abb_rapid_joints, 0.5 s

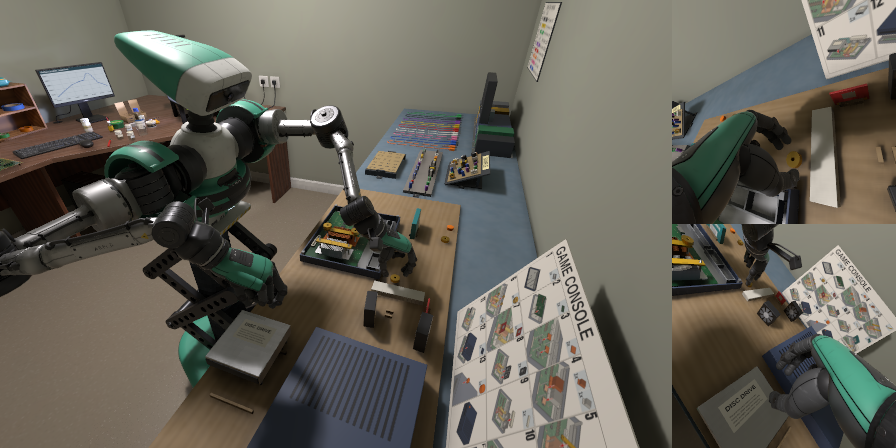R joints 110 105 -87 133 94 -64 5, 398 -324 163, 0 0 -100, 91 42 0, 32, tips 15 23 125, 23 71 126, 6 70 126, -10 40 66, -22 39 60. L joints 111 1 -116 70 71 -76 105, 616 -23 46, 1 1 -100, -87 -50 -1, 37, tips 15 -21 124, 24 -73 125, 6 -73 125, -10 -40 66, -21 -39 60. Torso joints 205. Base. Camera 698 -702 644, -29 78 -55, 94 34 -1
T_ROB_R: MoveAbsJ [110.0,105.0,-87.3,133.4,93.7,-63.8,4.8], vmax, fine, tool0;
T_ROB_R: g_MoveTo 32.1;
T_ROB_R: Set_thumb [15.2,23.3,124.6];
T_ROB_R: Set_index [23.3,70.7,125.9];
T_ROB_R: Set_middle [5.8,70.1,125.5];
T_ROB_R: Set_ring [-9.9,40.1,66.4];
T_ROB_R: Set_little [-21.6,38.8,59.6];
T_ROB_L: MoveAbsJ [110.8,1.3,-116.3,70.3,71.1,-76.0,104.6], vmax, fine, tool0;
T_ROB_L: g_MoveTo 36.5;
T_ROB_L: Set_thumb [15.0,-21.0,124.3];
T_ROB_L: Set_index [24.0,-72.6,125.0];
T_ROB_L: Set_middle [6.4,-72.5,125.2];
T_ROB_L: Set_ring [-9.9,-40.3,66.2];
T_ROB_L: Set_little [-20.9,-38.7,59.8];
Set_torso [205.1];
Set_base [0.0,0.0,0.0];

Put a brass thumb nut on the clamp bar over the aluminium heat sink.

T_ROB_R: g_MoveTo 31.7;
T_ROB_R: Set_thumb [15.4,23.4,124.6];
T_ROB_R: Set_index [23.3,70.6,125.9];
T_ROB_R: Set_middle [5.8,70.2,125.5];
T_ROB_R: Set_ring [-9.9,40.0,65.9];
T_ROB_R: Set_little [-21.4,38.7,59.7];
T_ROB_L: MoveAbsJ [109.3,1.4,-116.7,70.2,69.9,-74.9,105.6], vmax, fine, tool0;
T_ROB_L: g_MoveTo 36.7;
T_ROB_L: Set_thumb [15.7,-20.9,124.2];
T_ROB_L: Set_ring [-10.0,-40.4,66.2];
T_ROB_L: Set_little [-20.6,-38.6,59.8];
